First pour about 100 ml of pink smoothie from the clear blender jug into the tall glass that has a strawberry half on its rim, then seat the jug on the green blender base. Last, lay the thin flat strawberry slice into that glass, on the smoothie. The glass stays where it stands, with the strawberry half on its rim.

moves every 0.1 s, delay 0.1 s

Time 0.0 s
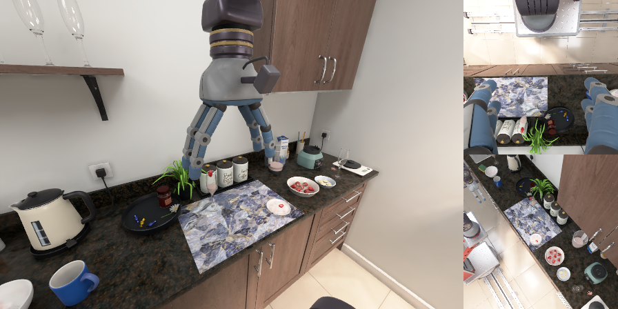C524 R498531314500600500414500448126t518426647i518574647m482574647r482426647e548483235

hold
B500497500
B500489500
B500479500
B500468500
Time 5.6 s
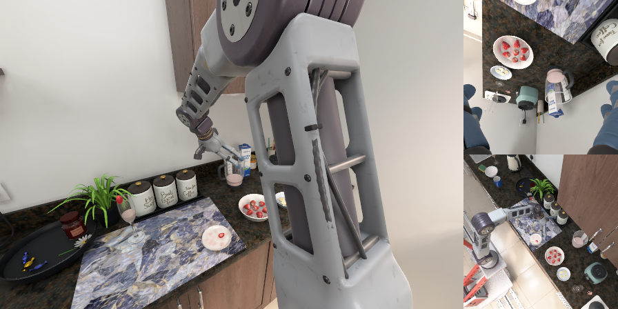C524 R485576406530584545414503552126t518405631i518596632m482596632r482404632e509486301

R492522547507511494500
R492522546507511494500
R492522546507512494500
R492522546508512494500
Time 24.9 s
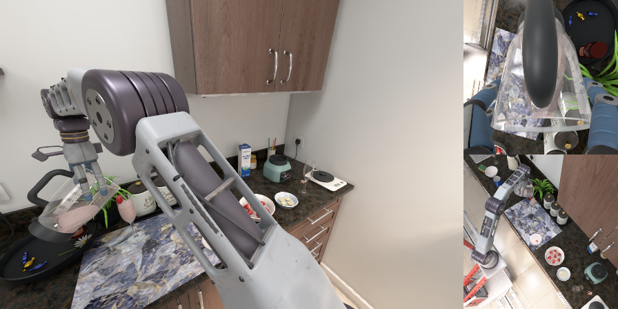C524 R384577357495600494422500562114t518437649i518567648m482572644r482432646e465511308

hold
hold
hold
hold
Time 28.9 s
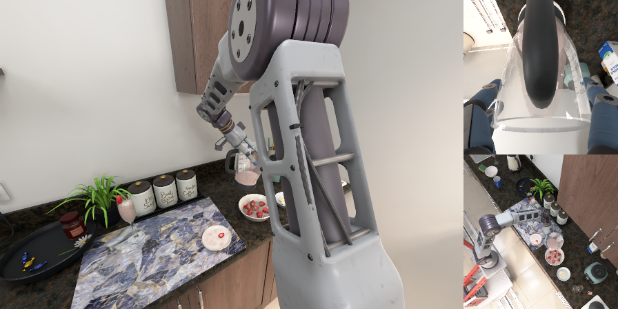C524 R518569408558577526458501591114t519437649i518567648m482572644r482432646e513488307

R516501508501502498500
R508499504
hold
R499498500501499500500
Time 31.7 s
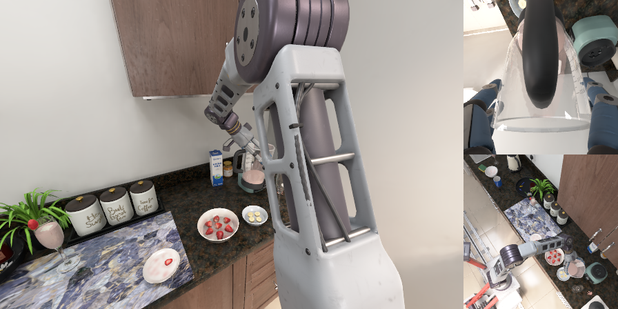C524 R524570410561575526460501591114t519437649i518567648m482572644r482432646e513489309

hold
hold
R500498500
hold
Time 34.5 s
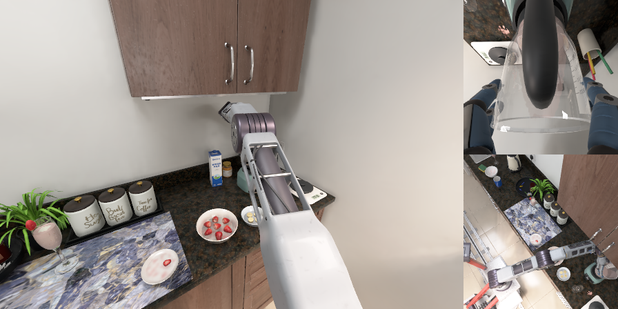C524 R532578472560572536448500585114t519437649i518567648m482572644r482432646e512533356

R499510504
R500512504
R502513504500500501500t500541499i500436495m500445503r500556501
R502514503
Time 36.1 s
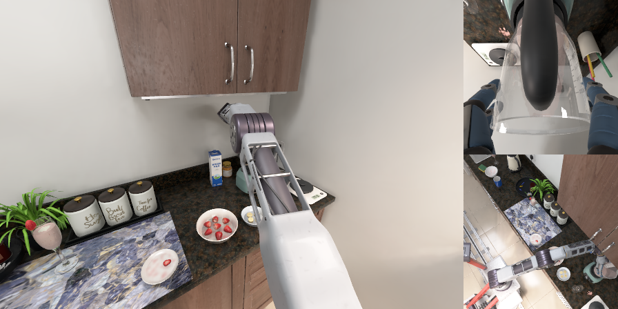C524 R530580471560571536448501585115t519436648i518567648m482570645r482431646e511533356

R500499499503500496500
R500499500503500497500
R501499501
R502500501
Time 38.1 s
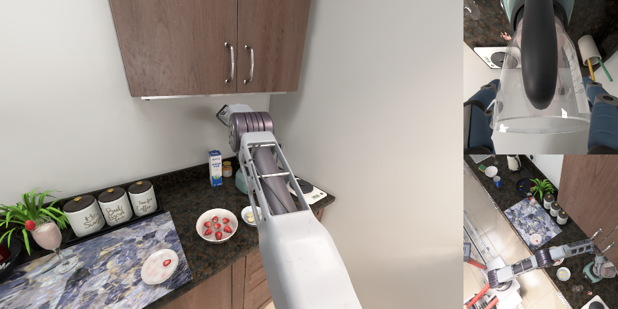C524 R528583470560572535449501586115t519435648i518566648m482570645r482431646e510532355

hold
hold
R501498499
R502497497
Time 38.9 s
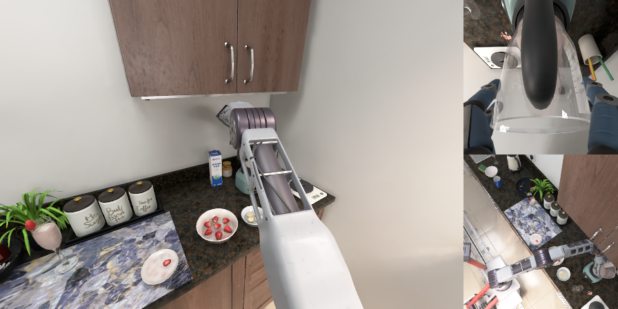C524 R529582469560572536448500586115t519436648i518567648m482571645r482431646e511529353

R499499501500500499500
R497499503
R495500502501500497500
R494500500502500496500
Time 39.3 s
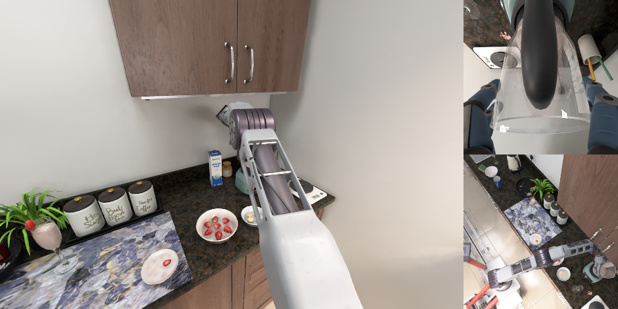C524 R529582469560571536448500586115t519436648i518566648m482570645r482431646e511530354

R496499498502500497500
R498499496502500498500
R500499495502500498500
R499500496
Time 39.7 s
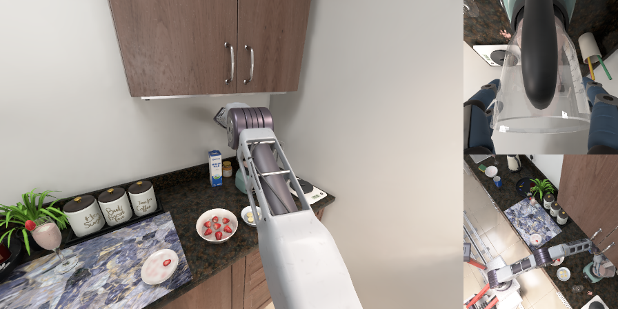C524 R527583468563568538448500586115t519436648i518566648m482570645r482431646e509529353

R498500498501500498500
R496501500502500497500
R496501499502500497500
R497501498501500498500
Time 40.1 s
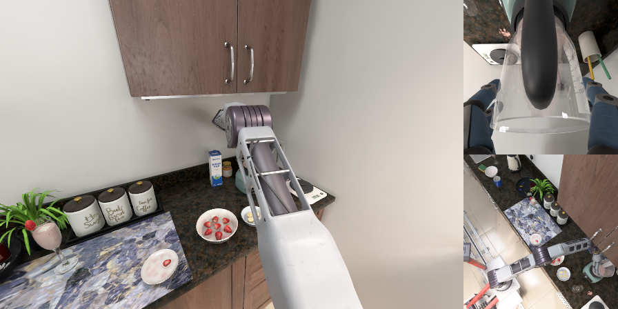C524 R526584468565565539448500586115t519436648i518566648m482570645r482431646e508528352

R498500498501500498500
R499500499
hold
hold
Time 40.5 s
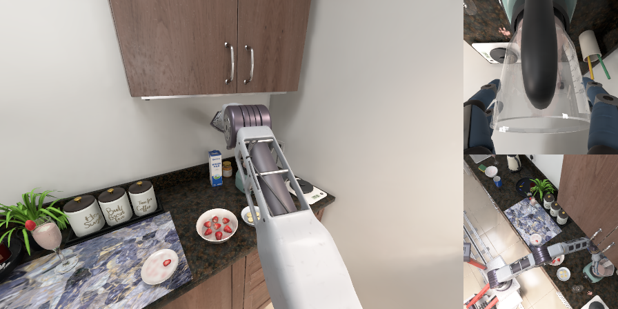C524 R526584467566564540448500586115t519436648i518566648m482570645r482431646e507527351

R500501500t499521502i501467503m501473505r501528505
R500500500t500499500i500500501m500500501r500500501
Ri500501500
Rm500500501r500500501
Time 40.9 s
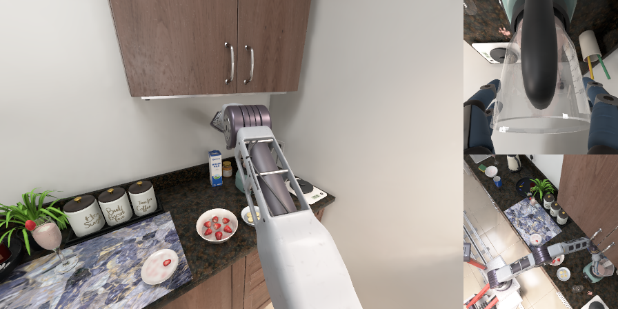C524 R525584467566564540448500586118t519434648i518568648m482573644r482429645e507528351

Rt500500501i500500501
Rm500498501r500502501
Rt500496500i500504498m500501501r500499501
Rt500489497i500509495m500503501r500496500
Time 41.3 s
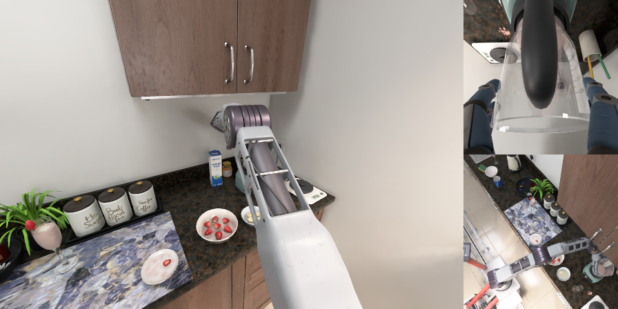C524 R525584467566563540448500586121t519433648i518570649m482576644r482426645e507528351

Rt500487495i500514492m500506499r500492498
R499500499t500488494i500515491m500507497r500490495
R491500494t500490493i500514491m500509494r500488492
R481499488t500489492i500513491m500512491r500489491
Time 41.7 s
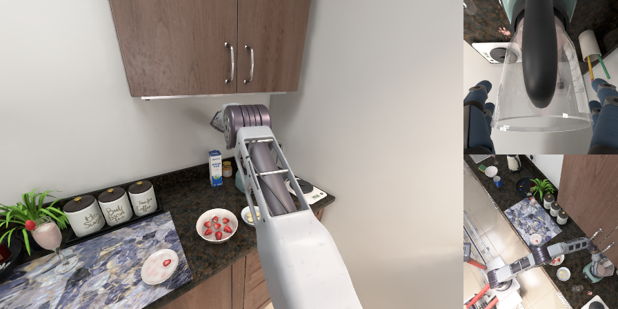C524 R525584467566563540448500586126t519419643i518584640m482584642r482416642e507527351

R471498483i500509494m500507494r500494495
R467498480i500504497m500502497r500498498
R464499478i500500499m500499500r500501500
R463498478i500498501
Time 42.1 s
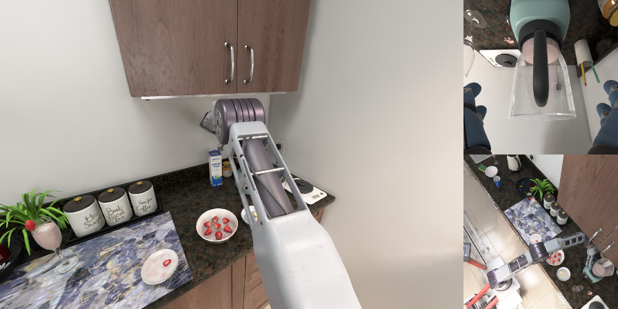C524 R512583459566563540448500586126t519409636i518594634m482591635r482409636e502523347

R466498480i500498501
R472498483i500499501
R479499487
R485500491i500499501
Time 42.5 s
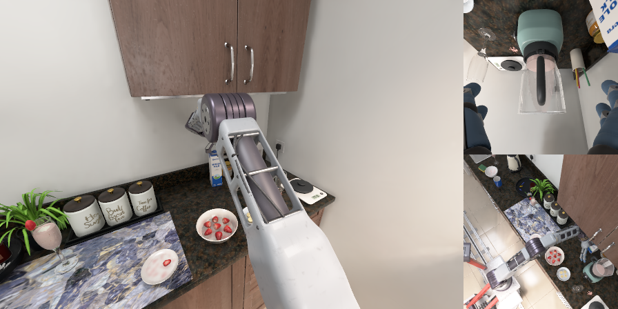C524 R499582451566563540448500586126t519409636i518591635m482591635r482410636e495520342

R492500495
hold
R500500500
hold
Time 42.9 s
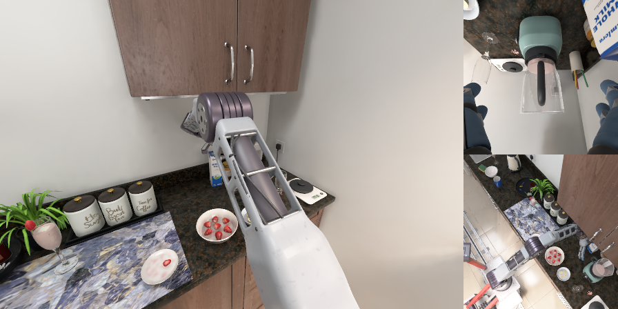C524 R496582449566564540448500586126t519409636i518591636m482591635r482410636e493519341

hold
hold
R500500501
hold
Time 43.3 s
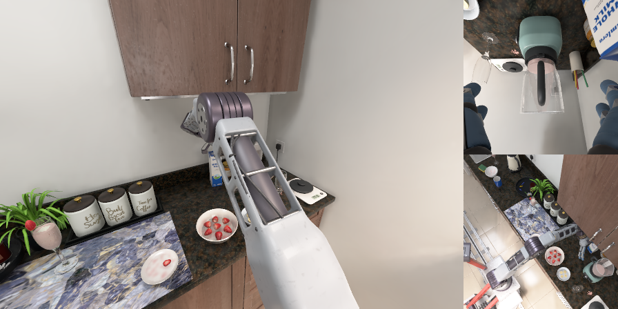C524 R496582449566564540448500586126t519409636i518591636m482591635r482410636e493519341

hold
R500500500
hold
hold
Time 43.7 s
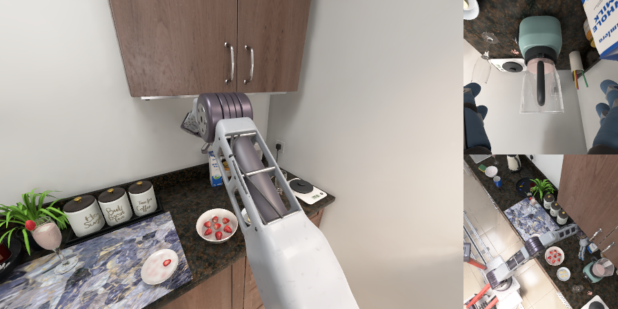C524 R496582449566564540448500586126t519409636i518591636m482591635r482410636e493520341

B500504500
B500515500
R499500500 B500531500
B500545501
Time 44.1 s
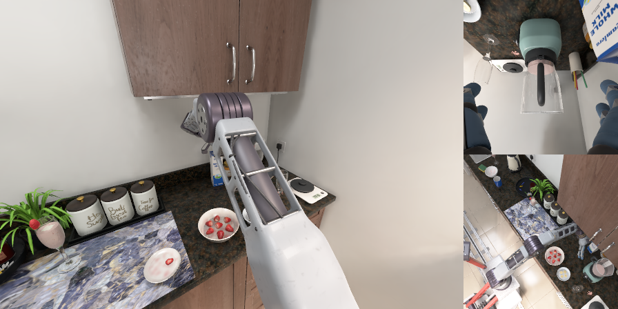C524 R495582449566564540448500586126t519409636i518591636m482591635r482410636e495520342

B500553501
B500556501
B500554500
B501547500
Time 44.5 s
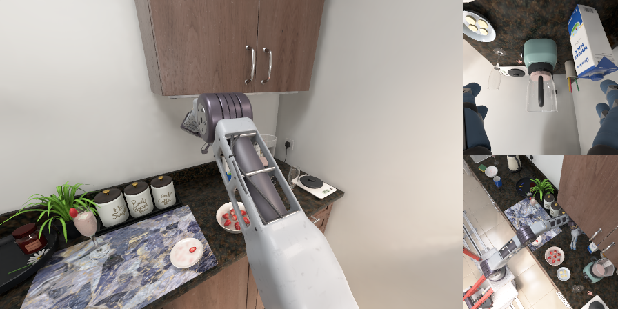C524 R495582449566564540448500586126t519409636i518591636m482591635r482410636e496520343

B501535500
B500520500
hold
hold
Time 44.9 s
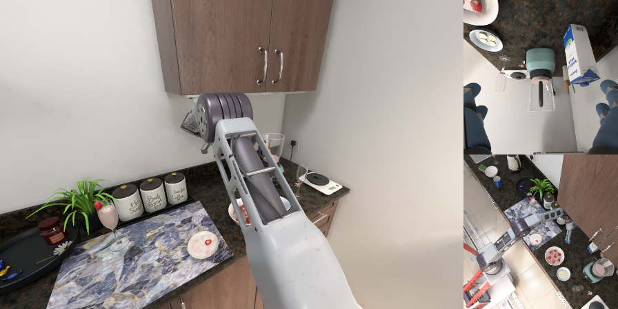C524 R496582449566563540448500586126t519409636i518591636m482591635r482410636e494520341

hold
hold
hold
Rt500501500
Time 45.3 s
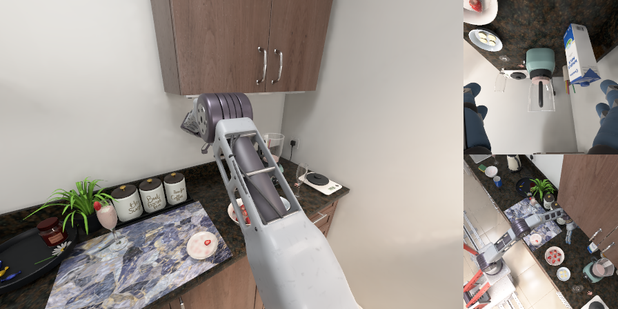C524 R495582449566564540448500586126t519409636i518591636m482591635r482410636e493520341

Rt500503502i500498502m500498502r500502502
Rt500507505i500493505m500493505r500507505
Rt500512509i500487509m500487509r500512509
Rt500514509i500486509m500485509r500514509
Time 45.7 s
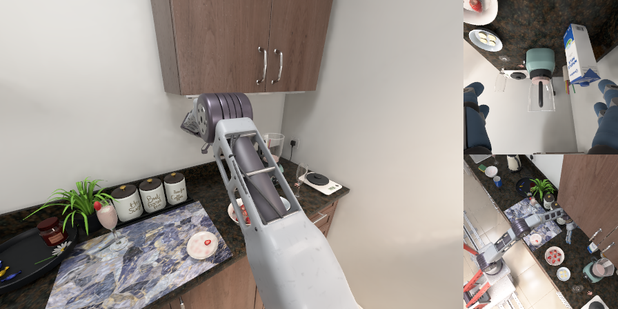C524 R495582449566564540448500586126t519414639i518587639m482587638r482413639e493520341

Ri500489507m500489507
hold
hold
hold
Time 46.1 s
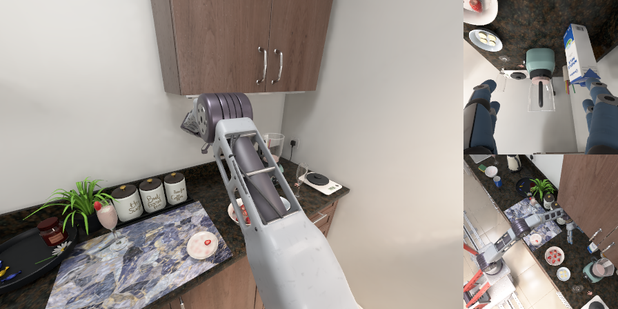C524 R495582449566564540448500586126t519426647i518575647m482575646r482425646e493520341

R498505493499500502500t500501500i500498500m500498500r500502500
R496510485498499503500t500505500i500495500m500495500r500506500
R494513479497499505500t500508500i500492500m500492500r500508500
R493515476495499506500t500510500i500490500m500490500r500510500
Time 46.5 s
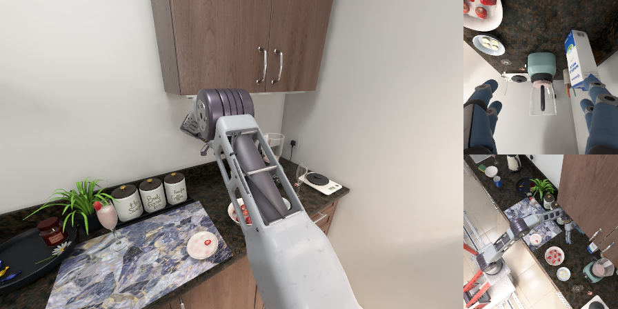C524 R494585445564566539448500585125t519429647i518570647m482571647r482430647e494518339

R492517473495499507500t500509500i500490500m500489500r500510500
R492519471495499507500t500508500i500490500m500489500r500511500
R492520470495499507500t500506500i500490500m500489500r500511500
R492521470494499507500t500505500i500490500m500489500r500511500
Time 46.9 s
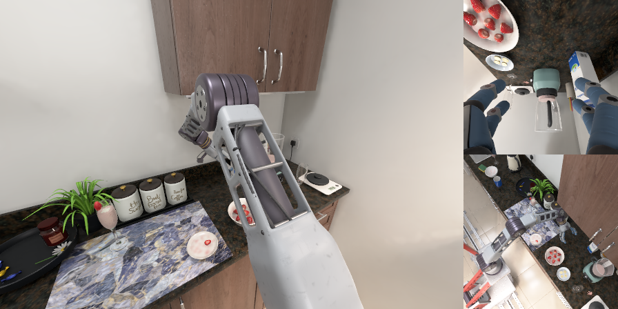C524 R491593433556575536446500584101t519441647i518558647m482557647r482442647e495511333

R492520470494499508500t500506500i500490500m500489500r500511500
R491520471495499508500t500507499i500490498m500489496r500512496
R491519470495500508500t500508499i500490494m500489492r500512491
R491520470494499507500t500508500i500489490m500489488r500511488
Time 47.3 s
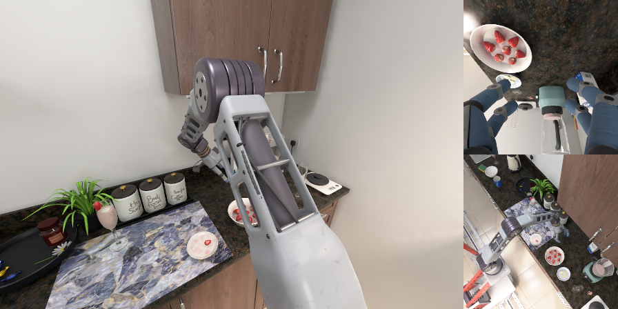C524 R486602420547583531445501583080t519449647i518545646m482543645r482457645e496506328

R492520470494499507500t500508497i500490487m500490487r500510488
R492520471495499508500t500509493i500490489m500490491r500510492
R492520471495499508500t500509490i500490493m500490495r500509496
R492520470494499507500t500509488i500496497m500497499r500503499
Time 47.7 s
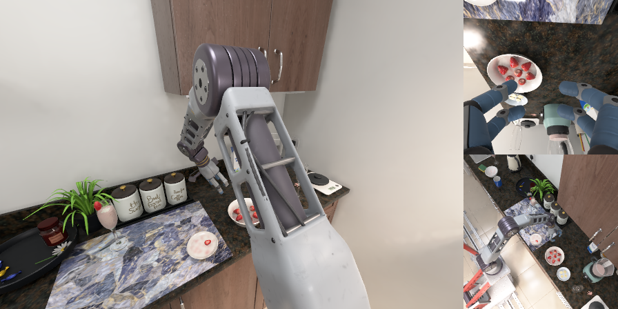C524 R482611407537590525443501582055t519460642i518532632m482530631r482470632e497502324

R492520470494499507500t500509490i500497499m500497499r500503499
R492520470495499508500t500509494i500496500m500498500r500502500
R492520471495499508500t500507498
R492519471494499507500t500497504i500495499m500495499r500505499
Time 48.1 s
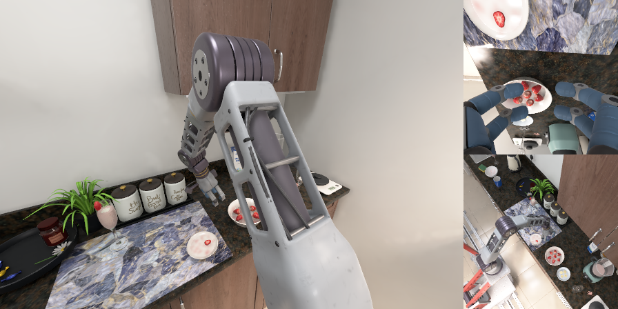C524 R478620394526595518442501581039t519472631i518526631m482526630r482474631e498499320

R491520471494499507500t500504500i500485493m500484493r500516493
R491520470495499508500t500503499i500500499m500500501r500500499
R492520470495499508500i500503501m500504501r500496501
R492520471495499507500m500508503
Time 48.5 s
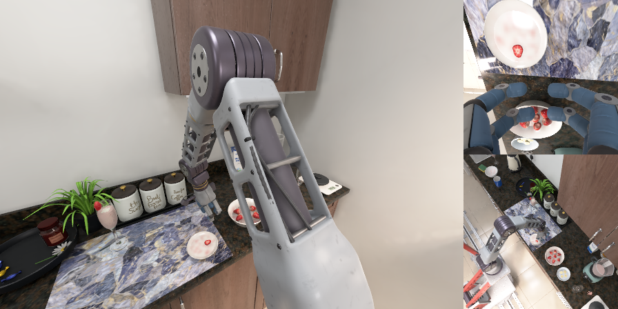C524 R474629381515598511440500580028t519475631i518519628m482518629r482482628e497498319

R492520472495499507500m500504501
R493519473495499507500
R494516477495499506500
R494513481496499505500
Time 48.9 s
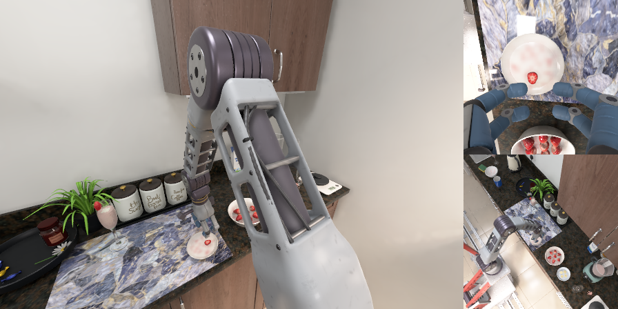C524 R471638369506600504439500579032t519476631i518524630m482524630r482476630e497498318

R496511485497499504500
R497508489498499503500
R499504494
hold
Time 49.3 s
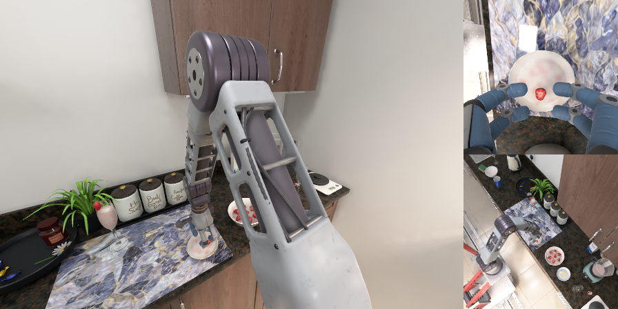C524 R469642363500600500438500578032t519476631i518524630m482524631r482476630e496499319

hold
hold
hold
hold
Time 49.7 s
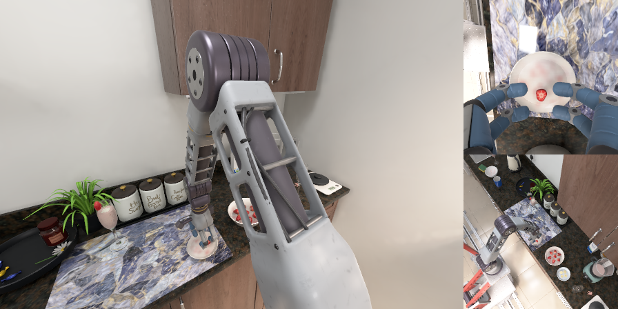C524 R469642363500600500438500578032t519476631i518524630m482524631r482476630e496499319

hold
hold
R500507500
R500513500
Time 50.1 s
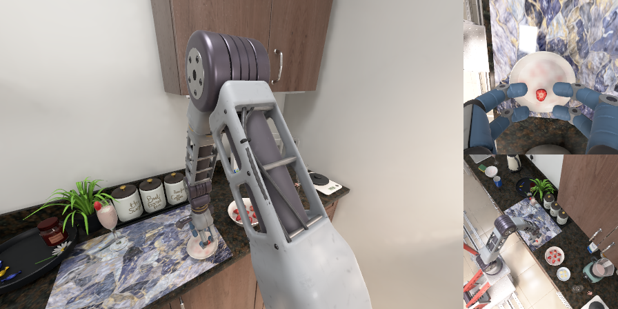C524 R469642363500600500438500578032t519476631i518524630m482524631r482476630e496499319

R500517501
R501517500
R501515501
R501512500
